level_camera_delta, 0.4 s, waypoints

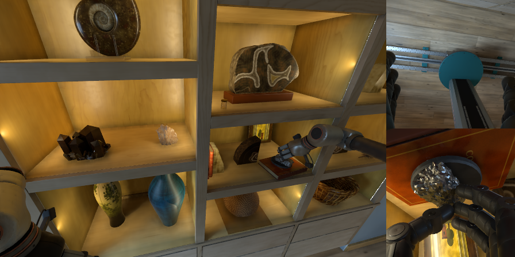R 463 466 657, -16 81 56, -98 -7 -19, 0, tips 0 -5 138, 23 15 144, 0 10 143, -23 7 143. L -295 455 173, 8 99 8, 96 -10 28, 126, tips 0 76 145, 23 -74 147, 0 -74 147, -23 -74 147. Base. Camera 1470, 0 43 90, 100 0 0

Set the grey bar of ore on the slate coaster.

R502507502500500499505t500492505i500498501m500503502r500505503 L501500502500500500500 B500500500
